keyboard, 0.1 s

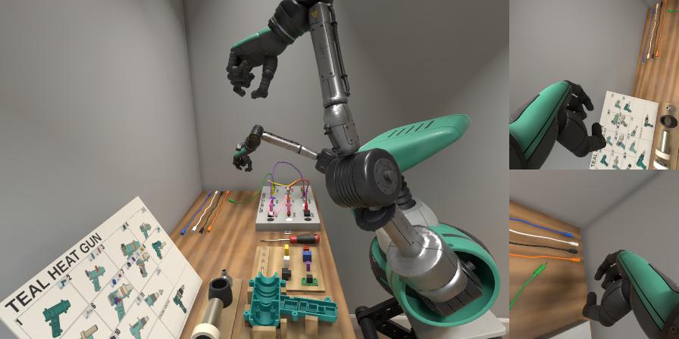R -69 396 1384, 11 98 17, -76 -2 65, 12, tips 17 28 107, 17 66 108, 6 43 75, -10 40 67, -21 39 60. L -20 28 635, -35 92 -17, 66 12 -74, 13, tips 17 -27 107, 17 -66 107, 6 -44 75, -10 -40 66, -21 -39 59. Base. Camera 536, -1 27 96, 100 5 0

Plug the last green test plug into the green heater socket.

R> a4 f1 s2 k1 e4 j1 L> x1
